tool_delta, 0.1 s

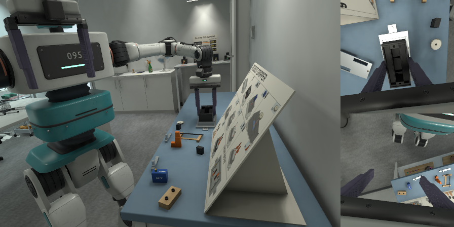R -260 49 492, 0 100 0, 62 0 78, 128. L 135 307 878, 0 100 0, -97 0 24, 58. Base. Camera 351, -3 32 95, 99 10 0

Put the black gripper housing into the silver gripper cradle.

R500500500 L500499497500500500512 B500500500
